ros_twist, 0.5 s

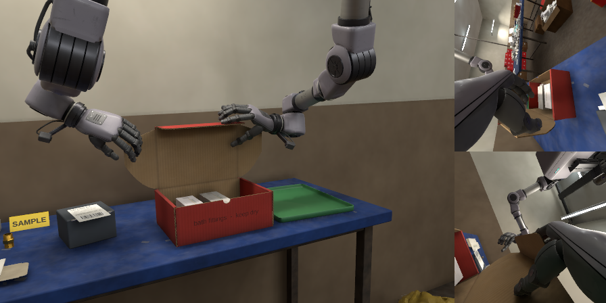R 406 -103 252, 32 86 -40, -42 50 76, 92, tips 13 -5 124, 26 102 125, 5 101 126, -16 101 121, -39 99 105. L 387 209 216, 37 -53 -76, 76 64 -8, 45, tips 15 -17 124, 23 -77 126, 5 -77 125, -14 -77 122, -34 -78 110. Base. Camera -540 352 367, 89 -42 -16, -43 -90 -3

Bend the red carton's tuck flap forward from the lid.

right_twist: {linear: {x: -0.038, y: -0.114, z: 0.075}, angular: {x: -0.24, y: -0.16, z: 0.10}}
right_gripper: {position: 0.094}
right_thumb: {thumb_x: 0.004, thumb_y: -0.004, thumb_z: 0.000}
right_index: {index_x: 0.000, index_y: -0.002, index_z: 0.001}
right_middle: {middle_x: 0.000, middle_y: 0.000, middle_z: 0.000}
right_ring: {ring_x: 0.000, ring_y: 0.000, ring_z: 0.000}
right_little: {little_x: 0.000, little_y: 0.000, little_z: 0.000}
left_twist: {linear: {x: 0.007, y: -0.002, z: -0.003}, angular: {x: 0.00, y: 0.00, z: 0.00}}
left_gripper: {position: 0.045}
left_thumb: {thumb_x: 0.000, thumb_y: 0.000, thumb_z: 0.000}
left_index: {index_x: 0.000, index_y: 0.000, index_z: 0.000}
left_middle: {middle_x: 0.000, middle_y: 0.000, middle_z: 0.000}
left_ring: {ring_x: 0.000, ring_y: 0.000, ring_z: 0.000}
left_little: {little_x: 0.000, little_y: 0.000, little_z: 0.000}
cmd_vel: {linear: {x: 0.000, y: 0.000}, angular: {z: 0.000}}
